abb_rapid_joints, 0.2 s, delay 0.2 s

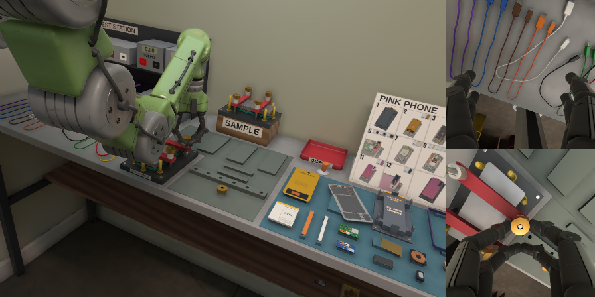R joints -17 22 16 81 106 164 165, 541 -57 82, 0 0 -100, 74 -67 0, 20, tips 18 -18 147, 18 18 146, -18 6 141, -18 -6 141. L joints 34 9 74 24 128 137 -146, 496 480 145, 0 0 -100, 50 -87 0, 126, tips 18 74 147, 18 -74 147, -18 -74 147, -18 74 147. Torso joints 746. Base. Camera -122 -545 498, 77 43 -46, 54 -84 11
T_ROB_R: MoveAbsJ [-16.8,21.6,15.8,80.6,106.0,163.7,164.8], vmax, fine, tool0;
T_ROB_R: g_MoveTo 19.8;
T_ROB_R: Set_thumb [18.2,-17.8,146.6];
T_ROB_R: Set_index [18.4,18.0,146.3];
T_ROB_R: Set_middle [-18.4,5.9,141.3];
T_ROB_R: Set_ring [-18.4,-5.6,141.5];
T_ROB_L: MoveAbsJ [34.2,9.2,74.2,24.2,128.0,137.4,-146.4], vmax, fine, tool0;
T_ROB_L: g_MoveTo 126.1;
T_ROB_L: Set_thumb [18.4,74.0,146.6];
T_ROB_L: Set_index [18.4,-74.1,146.5];
T_ROB_L: Set_middle [-18.4,-74.1,146.5];
T_ROB_L: Set_ring [-18.4,74.1,146.5];
Set_torso [746.3];
Set_base [0.0,0.0,0.0];

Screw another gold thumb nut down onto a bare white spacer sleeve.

T_ROB_R: MoveAbsJ [-16.7,21.3,16.0,80.9,106.8,162.8,162.5], vmax, fine, tool0;
T_ROB_R: g_MoveTo 21.7;
T_ROB_R: Set_thumb [18.2,-19.3,146.8];
T_ROB_R: Set_index [18.4,19.4,146.6];
T_ROB_R: Set_middle [-18.4,7.7,141.5];
T_ROB_R: Set_ring [-18.4,-7.4,141.7];
